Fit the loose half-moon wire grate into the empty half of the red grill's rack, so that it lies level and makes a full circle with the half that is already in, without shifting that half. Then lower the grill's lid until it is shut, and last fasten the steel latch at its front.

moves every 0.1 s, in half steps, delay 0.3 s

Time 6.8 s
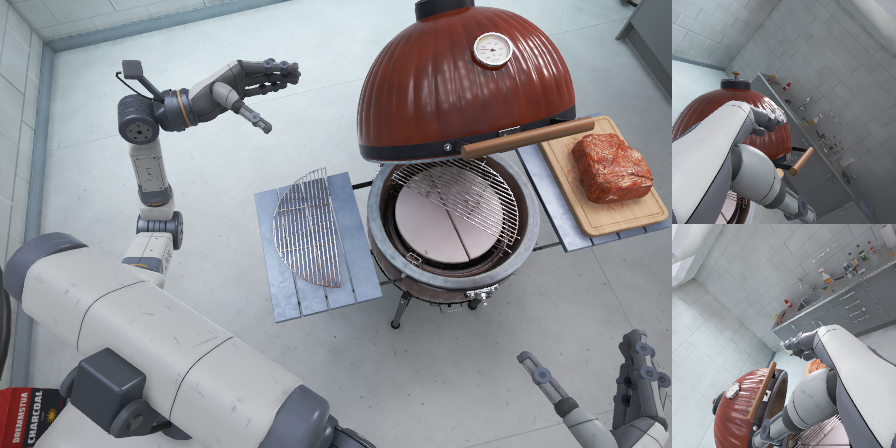C566 R558618262484518597598496517096t515488623i521606624m504606625r487607622l472604602e536678193 L468625360595511469469501405096t515512623i521394624m504394625r487393622l472396602e398684329

hold
Rt507504501i500503499m500501500
Rt537527501i501509496m500509499r500504499
Rt557557487i503525486m500522495r499513495l497504497
Rt548581466i505530479m500538483r497528485l494509493
Rt508585454i504527478m500534480r496530480l490516486
Rt485559465i503515485m501520484l491516485
Rt480530482i501505495m501508492r498509492l495507493
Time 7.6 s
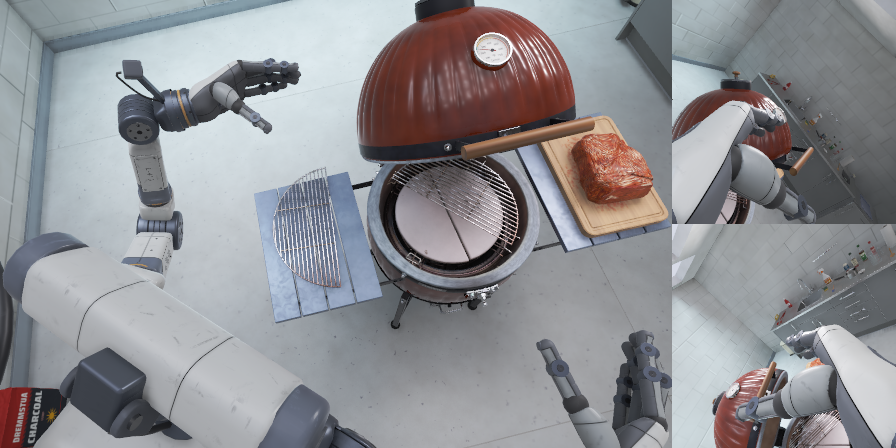C566 R558618262484518597598496517087t554514623i522616620m504618624r487612620l471605602e536678193 L468625360595511469469501405096t515512623i521394624m504394625r487393622l472396602e398684329

Rt489509495i499500500m500501499l498502497
Rt496494506i493476518m499480515r500489509l499498501
Rt493478512i491442526m499425519r502448521l502477512
Rt482465511i493422518m501400483r506409498l510438506
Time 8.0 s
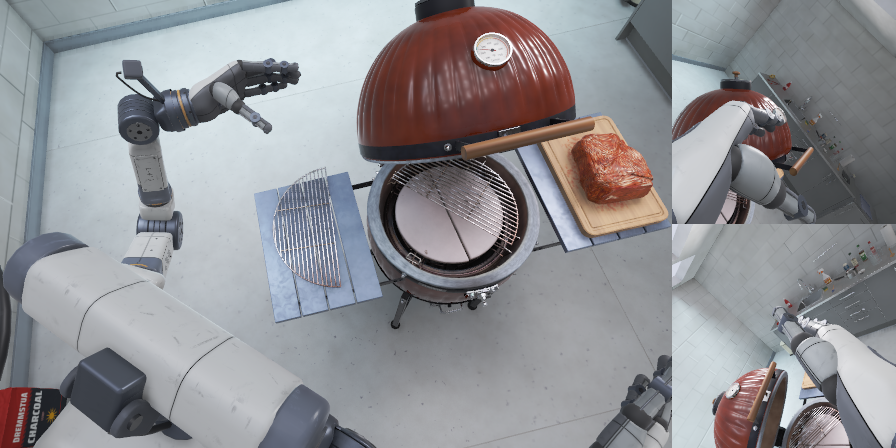C566 R558618262484518597598496517031t563600576i526640602m505651604r483642600l462620590e536678193 L468625360595511469469501405096t515512623i521394624m504394625r487393622l472396602e398684329

Rt469458500i498441505m503423454r507417458l515426475
Rt465457495i501467497m502469456r504455451l511452456
Rt469458495i500488498r502490471l507485468
Rt473459492i499493498m500499494r500499492l503499487
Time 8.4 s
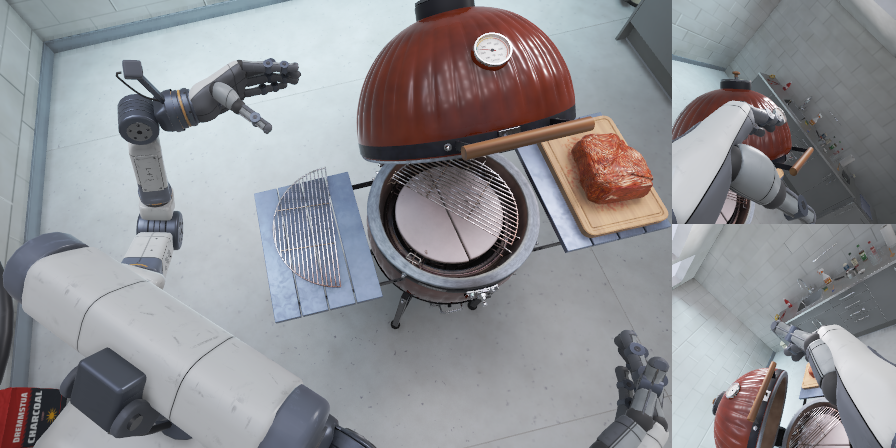C566 R558618262484518597598496517000t557589586i516584629m504574619r487585619l466587605e536678193 L468625360595511469469501405096t515512623i521394624m504394625r487393622l472396602e398684329

Rt474459490m500500498r500500495l501500495
Rt475459490i499494498 Lt507496501i500497499m500499500
Rt486455484i498497499 Lt537474501i501491496m500491499r500496499
Rt490471497i498498499r500500499 Lt557443487i503475486m500478495r499487495l497496497
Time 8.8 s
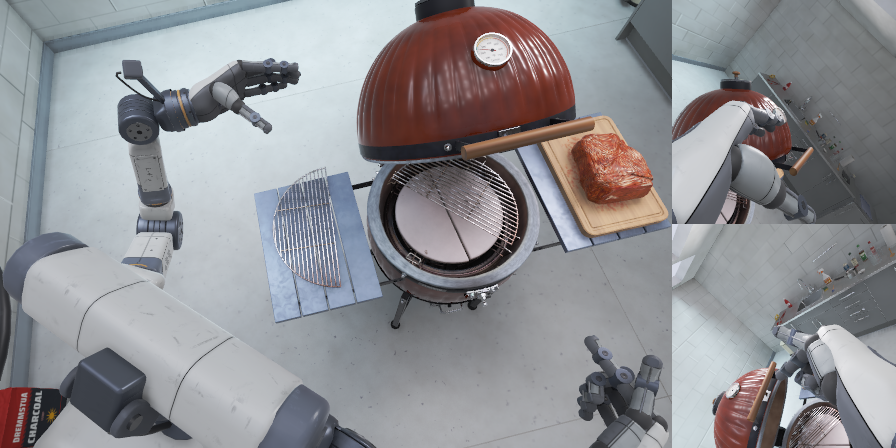C566 R558618262484518597598496517000t552587591i515560628m506543575r490540570l478538563e536678193 L468625360595511469469501405096t515512623i521394624m504394625r487393622l472396602e398684329

Rt493488499 Lt548419466i505470479m500462483r497472485l494491493
Lt508414454i504473478m500466480r496470480l490484486
Rt497498499i498500500 Lt485441465i503485485m501479484r496480485l491484485
Rt499499499 Lt480471483i501495495r498491492l495493493
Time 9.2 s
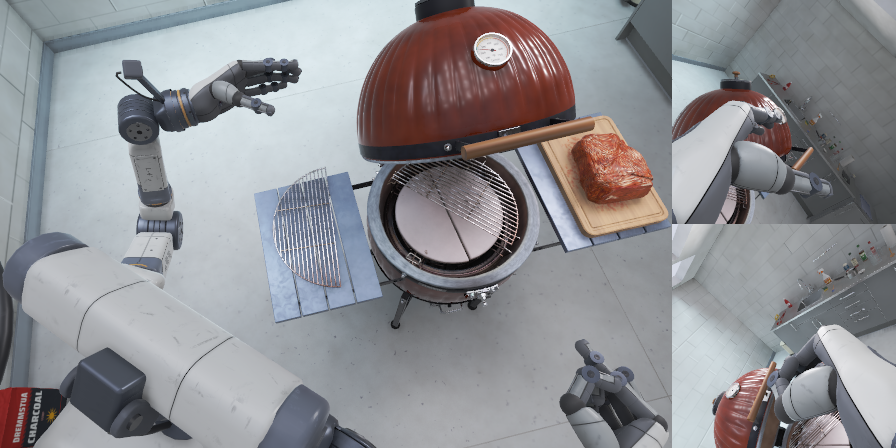C566 R558618262484518597598496517000t530550582i517549625m506543574r490540567l478538560e536678193 L468625360595511469469501405088t554486623i522384620m504383624r487387620l471395602e398684329

Ri498501500 Lt488492497i499500500m500499499l498498497
Rt498500499 Lt495507506i493524518m499521514r500508507l499502501
Ri499499500 Lt493522512i491558526m499574518r502551521l502523512
Lt484535510i493578518m501600483r506591500l510562506
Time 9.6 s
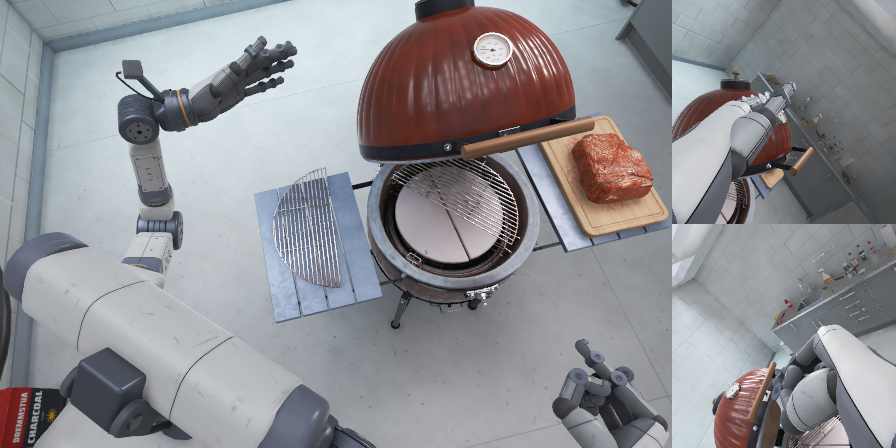C566 R558618262484518597598496517000t524544581i517549625m506543574r490540566l478538560e536678193 L468625360595511469469501405031t563400576i526360602m505348604r483357600l462380589e398684329

Rt499500500 Lt471542500i497561505m503576454r507585459l515574475
Lt473536495m502531457r504546447l511548456
Ri499501500 Lt483521494l507515468
Rt499500500i500501500 Lt492509498i501504499m500501494l503501487
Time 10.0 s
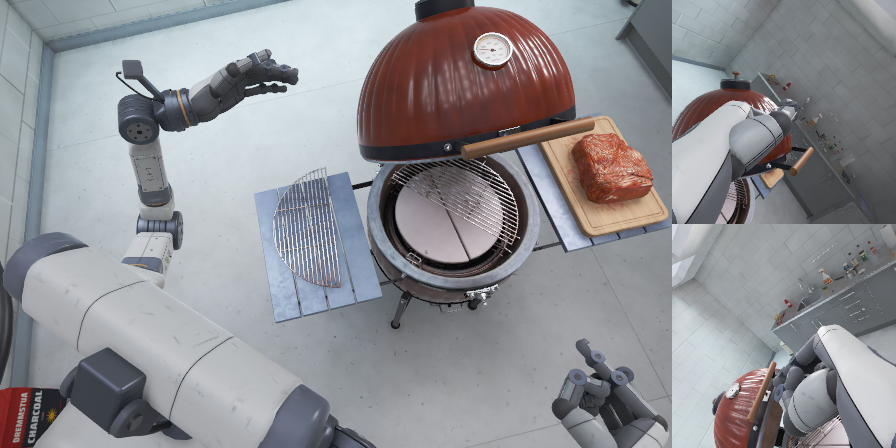C566 R558618262484518597598496517000t522544580i517548625m506543574r490540566l478538560e536678193 L468625360595511469469501405000t550419588i516417629m504425619r486414620l466413605e398684329

Ri500503501m500498500r500498500l501498500 Lt497502498i501504499l501500495
Ri501506502m500498503r500499505l501500505 Lt498501499i501503499m500500499r500500499
Rm500502507r499501507l500501506 Lt499501498
Ri501506502m499502507r498501507l498501506 Lt498501498
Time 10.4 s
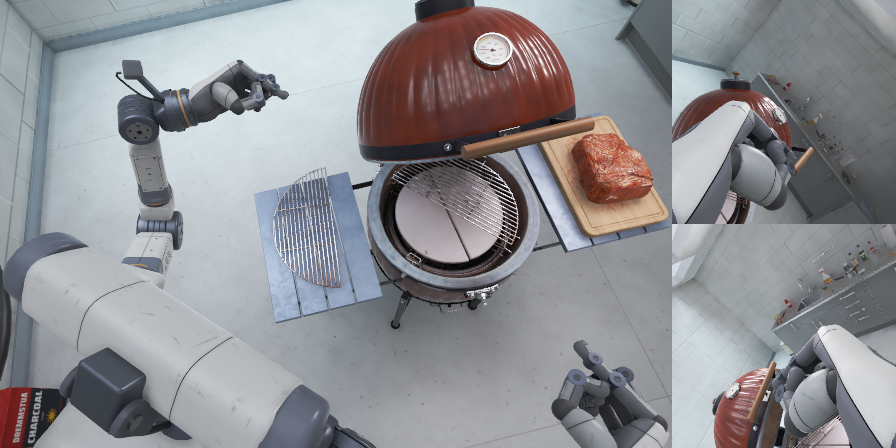C566 R558618262484518597598496517000t521544580i518546624m506543574r490540566l478538560e536678193 L468625360595511469469501405000t523454583i517449625m506456575r490460567l478462562e398684329

Ri501506502m499503507r498502507l498501506
Ri501506502m499504507r499503507l498502506
Ri501506501m500504507r500503507l499502506
Ri500506501m500505507r500504507l499503506
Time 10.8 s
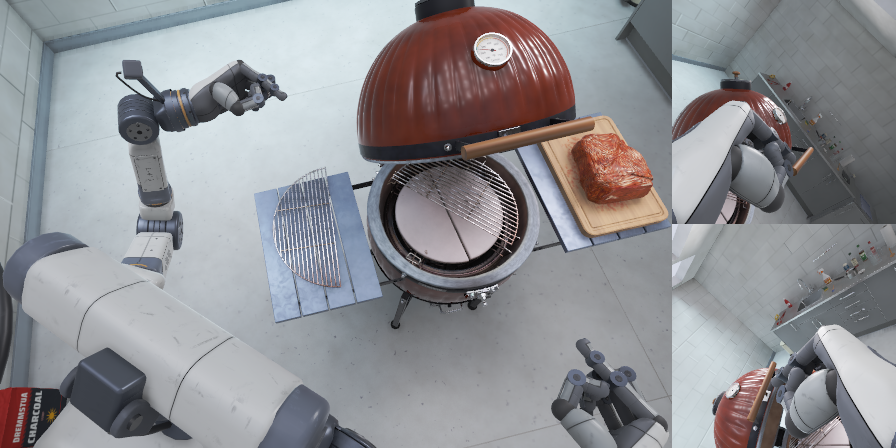C566 R558618262484518597598496517000t521544580i519551626m505544582r489540574l477538567e536678193 L468625360595511469469501405000t522456581i518452625m506456574r490460566l478462560e398684329

Ri500506501m500505507r500504507l499503506
Rm500506507r500505507l499504506
Rm500506507r500505507l500504506
Ri500506501m500507507r500506507l500505506
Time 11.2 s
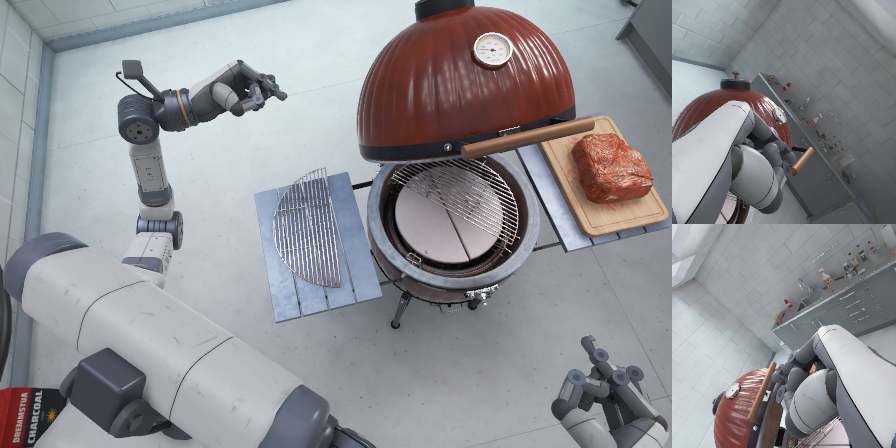C566 R558618262484518597598496517000t521544580i520555627m505548590r488543582l476541574e536678193 L468625360595511469469501405000t521456580i518452625m506456574r490460566l478462560e398684329

Rm500507506r500506506l500505505
Ri500506501m500508506r500507506l500506505
R500502500i500506501m500508506r500507506l500506505 L500502500
R500510500i500506501m500509505r500508506l499506505e500510500 L500510500e500510500
